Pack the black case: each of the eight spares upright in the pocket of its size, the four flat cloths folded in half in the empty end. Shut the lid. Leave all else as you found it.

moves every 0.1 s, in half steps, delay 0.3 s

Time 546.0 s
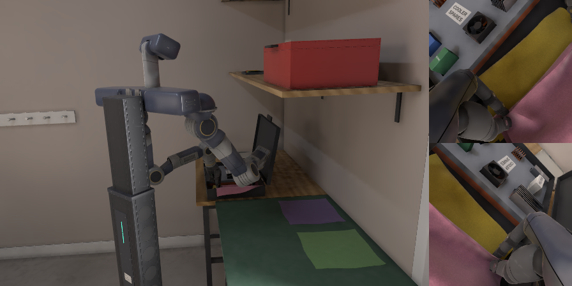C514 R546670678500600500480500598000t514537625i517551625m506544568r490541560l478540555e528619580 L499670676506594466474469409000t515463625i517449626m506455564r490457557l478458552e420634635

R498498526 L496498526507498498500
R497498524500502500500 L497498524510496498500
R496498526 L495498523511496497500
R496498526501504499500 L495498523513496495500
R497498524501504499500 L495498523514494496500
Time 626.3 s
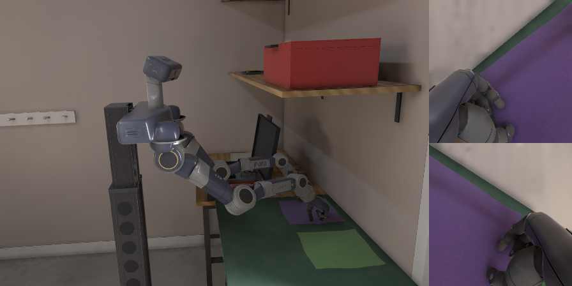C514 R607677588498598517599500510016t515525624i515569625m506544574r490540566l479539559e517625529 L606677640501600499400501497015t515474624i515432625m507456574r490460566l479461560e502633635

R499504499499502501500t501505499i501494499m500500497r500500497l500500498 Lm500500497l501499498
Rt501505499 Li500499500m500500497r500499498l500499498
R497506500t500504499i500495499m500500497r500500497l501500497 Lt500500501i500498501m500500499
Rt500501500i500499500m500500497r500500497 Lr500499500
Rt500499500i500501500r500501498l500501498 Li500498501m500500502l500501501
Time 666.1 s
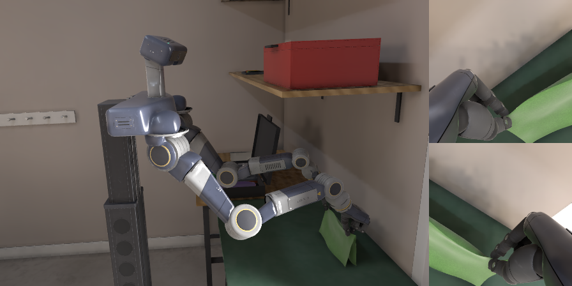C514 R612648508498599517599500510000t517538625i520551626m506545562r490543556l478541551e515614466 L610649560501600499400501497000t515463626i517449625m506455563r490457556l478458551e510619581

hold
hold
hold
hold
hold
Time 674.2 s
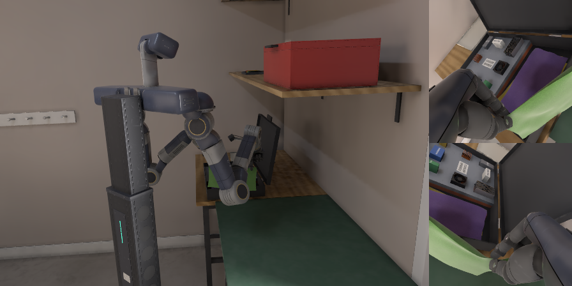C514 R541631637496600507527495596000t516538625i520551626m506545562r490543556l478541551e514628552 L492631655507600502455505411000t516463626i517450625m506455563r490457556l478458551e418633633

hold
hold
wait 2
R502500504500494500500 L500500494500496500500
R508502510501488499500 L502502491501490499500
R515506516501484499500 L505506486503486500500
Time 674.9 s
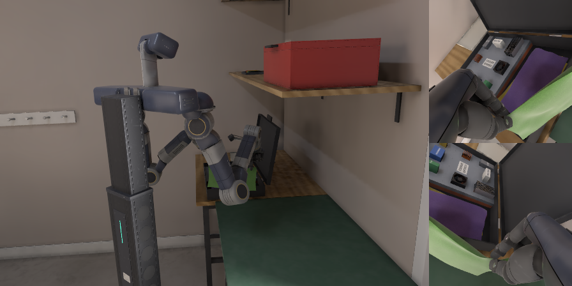C514 R541631637496600507527495596000t516538625i520551626m506545562r490543556l478541551e514628552 L492631655507600502455505411000t516463626i517450625m506455563r490457556l478458551e418633633

R517510520503480497500 L506510484503482500500
R515512522501478496500 L508514485503482500500
R514514523501478496500 L506518487503482500500
R511518529503480497500 L507520490503484500500
R509522532504482498500 L506520497504486501500
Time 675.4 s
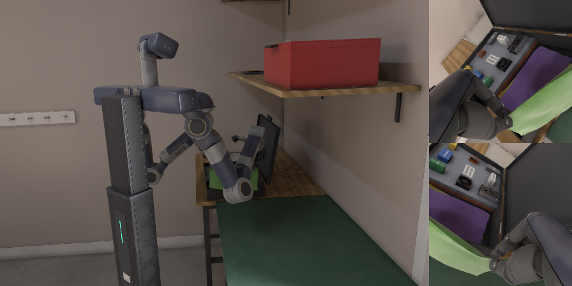C514 R544632641497600507516494599000t515538625i520551626m506545562r490543556l478541551e518626553 L493632652507600504464506407000t516463626i517450625m506455563r490457556l478458551e421633633

R504522534503484497500 L503520506501488501500
R500520533500488497500 L499520513500488500500
R497516536499490499500 L497520519497490500500
R496516537497492500500 L498518523496492499500
R498516538497494500500 L498516526496494499500
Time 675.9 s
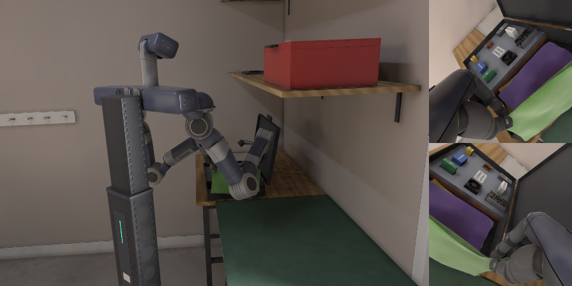C514 R548638649498600508497492600000t515538625i520551626m506545562r490543556l478541551e524623556 L496638651505600508477509403000t517463626i517450625m506455563r490457556l478458551e423633632

R496518537496494499500 L496518529496494502500
R495518536496496499500 L494520527496496502500
R493520534496496499500 L494520527496496499500
R495520536496496499500 L494520530496496499500
R493520534496498499500 L494520530494496500500
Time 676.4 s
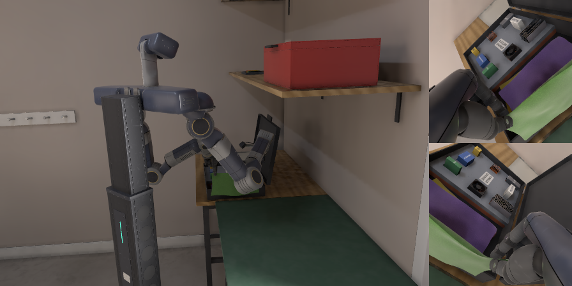C514 R548643659498600505489495599000t515538625i520551626m506545562r490543556l478541551e529619563 L496643657504600505485505401000t517463626i517450625m506455563r490457556l478458551e422633633

R494518530496498499500 L496518529494498500500
R496516526496498499500 L495516523496498502500
R497512519 L495512517497500500500
R496508513499500499500 L496508513499500499500
L497504506
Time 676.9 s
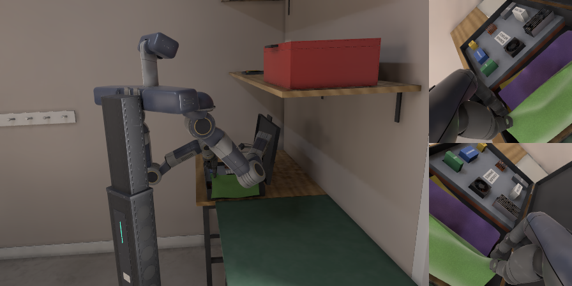C514 R547649668498600500486500599000t515538625i520551626m506545562r490543556l478541551e532615571 L495649665504600500488500401000t517463626i517450625m506455563r490457556l478458551e419633634

hold
hold
hold
R496502507 L497504506499500501500
R497508516499500499500 L497508516
R497512524497500500500 L496512526497500500500
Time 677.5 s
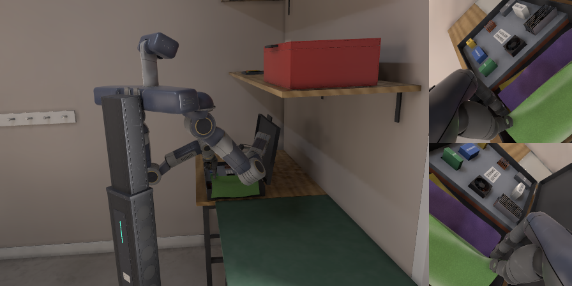C514 R547651671499600498486502599000t515538625i520551626m506545562r490543556l478541551e533614574 L495651668504600498488499401000t517463626i517450625m506455563r490457556l478458551e419633634

R497516530497500500500 L496516531496500499500
R496516531 L496516531
R496514531499502499500 L496514529497500500500
R496512529496502499500 L496514529497500500500
R496512529 L496512529497500500500
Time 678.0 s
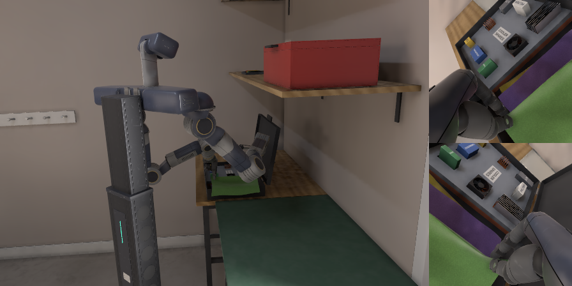C514 R546654676498600496486504599000t515538625i520551626m506545562r490543556l478541551e533612579 L494654673503600496488496401000t517463626i517449625m506455563r490457556l478458551e419633634

R496510529499500499500 L496510529497500500500
R496510526499500499500 L496510529497500500500
R496508526499500499500 L496510526497500500500
R495510523496500499500 L495510523497500500500
R497510521 L495510520
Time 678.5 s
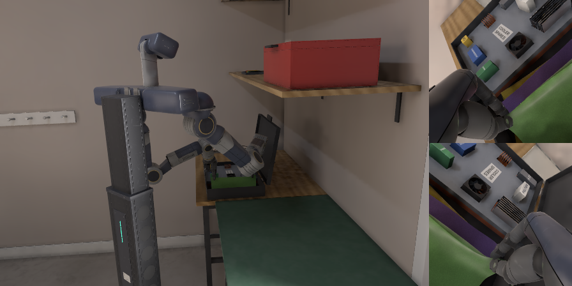C514 R546658685499600493487506599000t515538625i520551626m506545562r490543556l478541551e533609588 L494658681502600493488493401000t517463626i517449625m506455563r490457556l478458551e419633635

R497512519 L497514519499500499500
R497514516499500499500 L497516516
R498514514 L497516516499500501500
R498516511 L496516513499500501500
R496516507 L498514509
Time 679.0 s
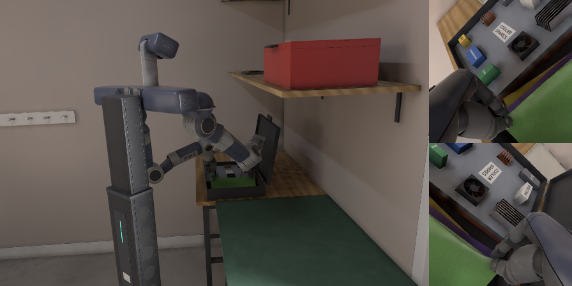C514 R545661691499600491487509599000t515538625i520551626m506545562r490543556l478541551e532605596 L493661687502600490488491401000t517463626i517449625m506455563r490457556l478458551e420633636

R497510506500500500500 L497512506
R497506503 L497508503
hold
R499500499 L499500499
hold
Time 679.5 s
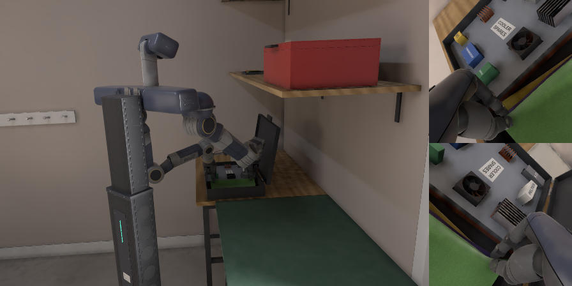C514 R545666694499599490487510599000t515538625i520551626m506545562r490543556l478541551e530603600 L493666691502599489488490401000t517463626i517449625m506455563r490457556l478458551e420633637

hold
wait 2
R499496499499498499500t501512496i499489496m500500501r499500501 L499498499499500499500t499486495i502511496m500500501r500500501
Rt500503498i498499498m500499505r499499502l500499501 L499498501t499495497i500500499m500501505r501502503l501502502
R497496500t500493499i497512500m500498508r500498505l501498506 Lt498506499i498488501m500501509r500501505l500501504
R497498500t501489500i496518501m500500506r500497508l501498508 L499496501t498509499i498481501m500499508r500502505l500502505
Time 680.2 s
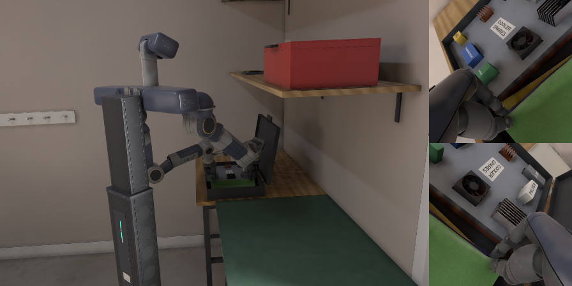C514 R545666695500599490486510599000t515538625i520551626m506545562r490543556l478541551e529603601 L493666691502599489488490401000t517463626i517449625m506455563r490457556l478458551e419633637

R497496503t501489500i497517499m500500506 L499496501t499510499i498482499m500500506r500501504l500501504
Rt501494500i499508499m500500502r500499505 L497496503t500507500i500492499m500501503r500500502l500500502
R497494500i500501499m500500502 L497494503t500503500i500499499m500501502r500500502l501500502
R497490500m500500502 L499492501i500502500r500500502
R499486501 L499488501r500500502l501500502
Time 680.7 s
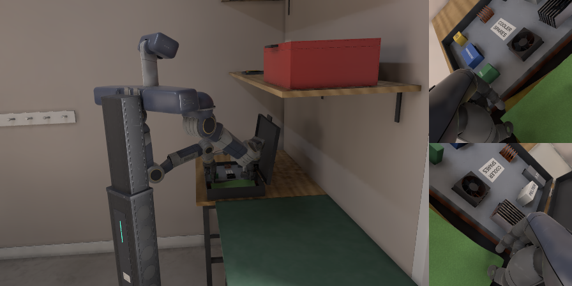C514 R545665696500599489486511598012t515528624i515567626m506544572r490540564l479539559e529602602 L493666692502599489488489401012t515472624i515433626m506456573r490459562l478461556e420633637

R499484499 L500484500t500499500r500500502l500500502
R499480499m500500501e510490495 L499478499503500500500
R498474496503500500500 L498474496504500498500
R498464493507500501500 L498466493506500500500
R498458487509500502500 L498458490508500500500
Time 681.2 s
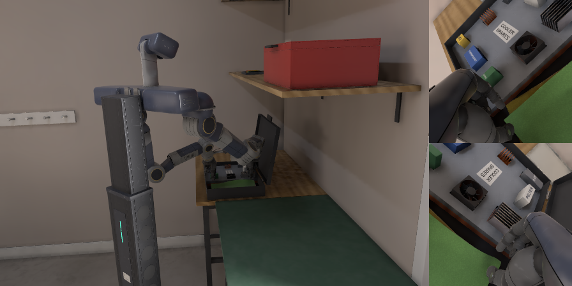C514 R545663696500599489486511598013t515527624i515567625m506543574r490540566l479539559e530602602 L493663692503599489488489401013t515473624i515433625m506456574r490459565l479461559e421633638

R498454482509502502500 L498456487508502500500
R497456473509506502500 L498456485508506500500
R495458461508512500500 L495456482510510498500
R495456449508516500500 L493458478510514498500
R493460445507518501500 L492462476507518498500
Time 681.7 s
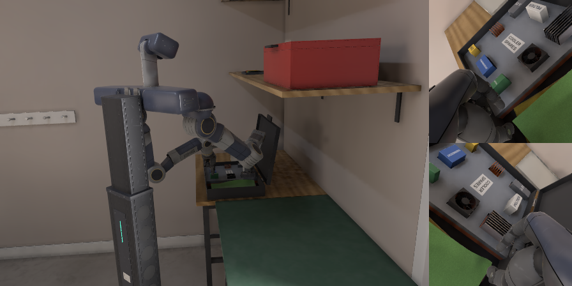C514 R545652693499600496487504599013t515527624i515567625m506543574r490540566l479539559e534603596 L493653691503600496487496401013t515473624i515434625m506456574r490459565l478461560e421633637

R492466447507518501500 L493468478507518498500
R491476457504514501500 L494476483506514500500
R493484469503510500500 L497484489503510500500
R496492483 L497492494501506499500
hold
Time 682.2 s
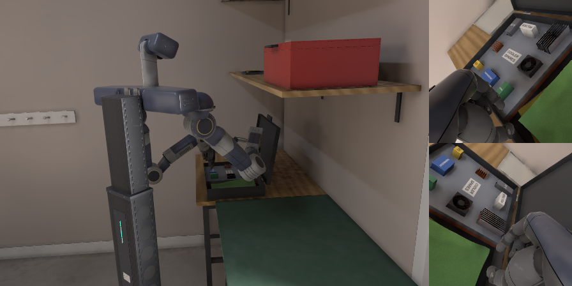C514 R544642680499600504502496600013t515527624i515567625m506543574r490540566l479539559e534612580 L491643685505600503473504404013t515473624i515434625m506456574r490459565l478461560e418633636

hold
hold
R499496486500502500500t500494500i500505500 L500488503500502494500t500505500i500496500
R500492467501506499500t500486500i500513500 L500476506499506489500t500513500i500487500
R503488449503508500500t500478500i500521500e491516457 L501464511498512482500t500517500i500483500
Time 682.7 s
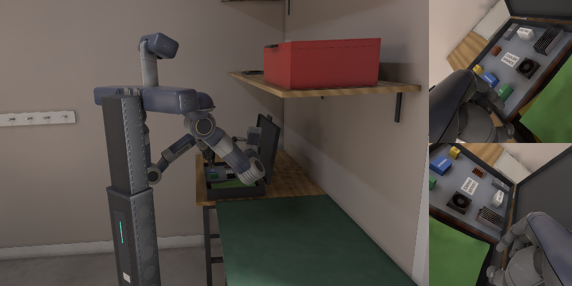C514 R543641678499600505505495600013t515527624i515567625m506543574r490540566l479539559e533614576 L491641684505600504469505405013t515473624i515434625m506456574r490459565l478461560e417634636

R504484436503510500500t500477500i500522500 L501456514497514476500
R505484429504510498500 L502452515499516475500
R505486429504510498500 L504452517500516473500t500503500
R505486429501512499500t500498500 L502452518499514472500
R504484430501512499500 L502452518497514473500
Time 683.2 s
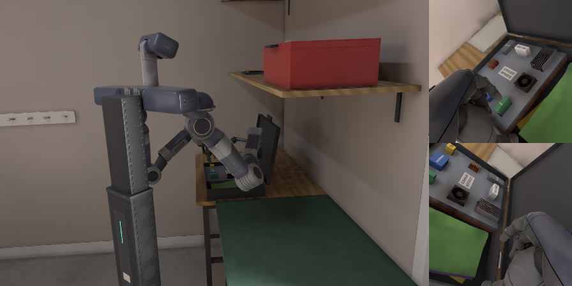C514 R544638666500600507512493599048t515504624i515590626m506543574r490540566l479539559e530618567 L493633687521598501462509408037t515489624i515417625m506456574r490459565l478461560e416634636

R504484430503510500500 L502450518497516473500
R504486430503510500500 L502452518500516473500
R506486430503510497500 L502452518500514473500
R505486429503510497500 L502452518497514473500
R504486430503510500500 L504454517497516473500
